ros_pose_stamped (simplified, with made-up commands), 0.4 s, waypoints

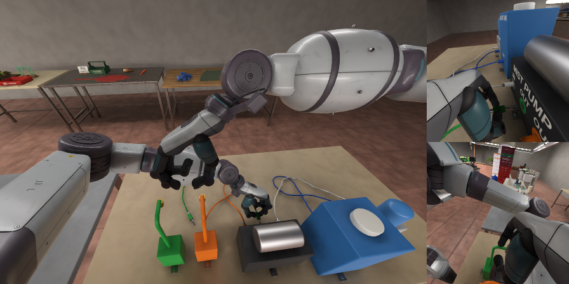R 319 26 1255, -38 4 -93, 9 100 0, 10, tips 24 37 134, 26 80 135, 9 55 93. L 394 -231 880, -45 -6 -89, -14 99 1, 2, tips 25 -41 133, 27 -72 136, 9 -56 81. Base. Camera 127 -10 1547, 75 -9 -65, -11 -99 0
right_pose: {position: {x: 0.3193, y: 0.0257, z: 1.2554}, orientation: {x: -0.042, y: -0.980, z: -0.010, w: 0.192}}
right_gripper: {position: 0.0100}
right_thumb: {thumb_x: 0.0238, thumb_y: 0.0369, thumb_z: 0.1335}
right_index: {index_x: 0.0260, index_y: 0.0800, index_z: 0.1350}
right_middle: {middle_x: 0.0088, middle_y: 0.0546, middle_z: 0.0926}
left_pose: {position: {x: 0.3945, y: -0.2306, z: 0.8804}, orientation: {x: 0.068, y: -0.970, z: 0.013, w: 0.233}}
left_gripper: {position: 0.0024}
left_thumb: {thumb_x: 0.0251, thumb_y: -0.0408, thumb_z: 0.1332}
left_index: {index_x: 0.0274, index_y: -0.0716, index_z: 0.1362}
left_middle: {middle_x: 0.0089, middle_y: -0.0557, middle_z: 0.0813}
base: {forward: 0.0000, left: 0.0000, turn_left: 0.000}

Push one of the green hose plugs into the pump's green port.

right_pose: {position: {x: 0.3193, y: 0.0261, z: 1.2544}, orientation: {x: -0.045, y: -0.980, z: -0.011, w: 0.194}}
right_gripper: {position: 0.0097}
right_thumb: {thumb_x: 0.0241, thumb_y: 0.0363, thumb_z: 0.1336}
right_index: {index_x: 0.0261, index_y: 0.0806, index_z: 0.1348}
right_middle: {middle_x: 0.0088, middle_y: 0.0547, middle_z: 0.0927}
left_pose: {position: {x: 0.3761, y: -0.2325, z: 0.8804}, orientation: {x: 0.070, y: -0.970, z: 0.014, w: 0.231}}
left_gripper: {position: 0.0000}
left_thumb: {thumb_x: 0.0257, thumb_y: -0.0443, thumb_z: 0.1319}
left_index: {index_x: 0.0279, index_y: -0.0683, index_z: 0.1348}
left_middle: {middle_x: 0.0090, middle_y: -0.0557, middle_z: 0.0806}
base: {forward: -0.0001, left: -0.0001, turn_left: 0.000}
